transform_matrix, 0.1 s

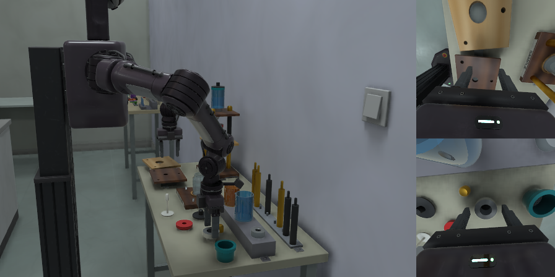R 367 -274 39, 0 0 -100, 1 -100 0, 73. L 342 346 112, 0 0 -100, 100 1 0, 61. Base. Camera 56 -1367 602, 26 94 -23, 97 -26 1
right matrix: 1.000 0.008 -0.002 0.367 0.008 -1.000 -0.003 -0.274 -0.002 0.003 -1.000 0.039; gripper: 0.073
left matrix: -0.011 1.000 0.000 0.342 1.000 0.011 0.003 0.346 0.003 0.000 -1.000 0.112; gripper: 0.061
base: 0.000 0.000 0.000

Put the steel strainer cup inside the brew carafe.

right matrix: 1.000 0.007 0.004 0.367 0.007 -1.000 0.000 -0.275 0.004 0.000 -1.000 0.029; gripper: 0.047
